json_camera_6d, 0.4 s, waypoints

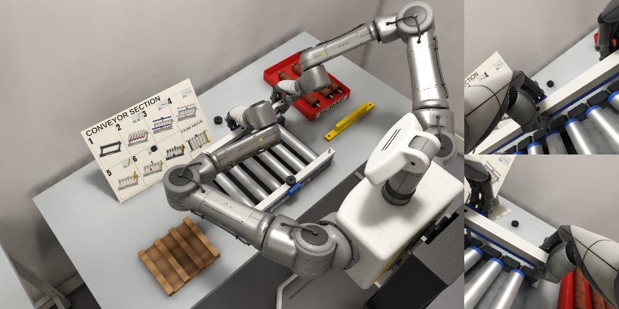R 181 -179 1554, -9 64 76, -65 -62 45, 17, tips 15 32 134, 25 65 135, 6 65 135, -11 65 132. L 36 -93 1488, 0 54 84, 63 65 -42, 34, tips 14 -24 134, 25 -73 135, 7 -74 135, -11 -74 131. Base. Camera 1303, -3 -58 -82
{"right": {"position": [0.181, -0.179, 1.554], "rotation": [-0.756, 0.457, -0.469, -0.649, -0.616, 0.446], "gripper": 0.017, "thumb": [0.015, 0.032, 0.134], "index": [0.025, 0.065, 0.135], "middle": [0.006, 0.065, 0.135], "ring": [-0.011, 0.065, 0.132]}, "left": {"position": [0.036, -0.093, 1.488], "rotation": [0.774, -0.532, 0.344, 0.634, 0.650, -0.419], "gripper": 0.034, "thumb": [0.014, -0.024, 0.134], "index": [0.025, -0.073, 0.135], "middle": [0.007, -0.074, 0.135], "ring": [-0.011, -0.074, 0.131]}, "base": [0.000, 0.000, 0.000]}

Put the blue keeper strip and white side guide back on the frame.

{"right": {"position": [0.181, -0.176, 1.560], "rotation": [-0.749, 0.461, -0.475, -0.656, -0.616, 0.437], "gripper": 0.002, "thumb": [0.018, 0.054, 0.127], "index": [0.024, 0.054, 0.131], "middle": [0.006, 0.061, 0.134], "ring": [-0.011, 0.059, 0.130]}, "left": {"position": [0.037, -0.089, 1.492], "rotation": [0.765, -0.540, 0.350, 0.644, 0.643, -0.415], "gripper": 0.019, "thumb": [0.013, -0.050, 0.127], "index": [0.024, -0.060, 0.132], "middle": [0.006, -0.066, 0.133], "ring": [-0.011, -0.070, 0.130]}, "base": [0.000, 0.000, 0.000]}
